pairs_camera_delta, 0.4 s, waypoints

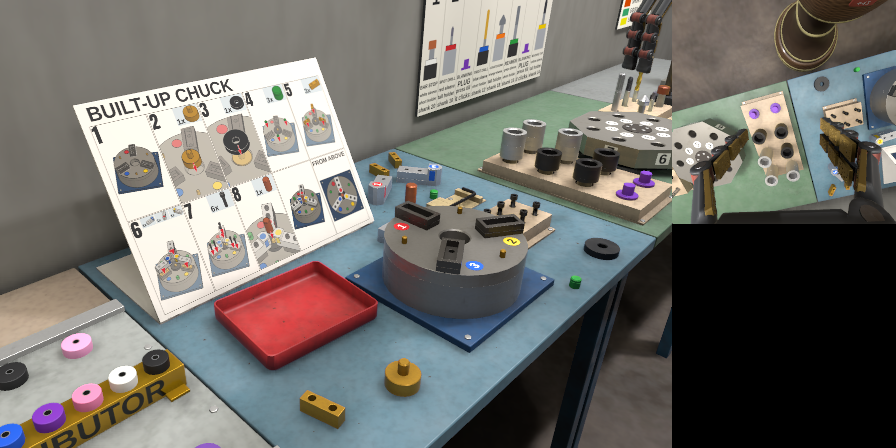R 544 -275 979, -1 88 47, -85 24 -47, 110. Camera 507, 1 -88 -47

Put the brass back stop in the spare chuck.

position x=-82 y=+36 z=-75 rotation rx=+0.0 ry=+0.1 rz=+0.0 grip=-54
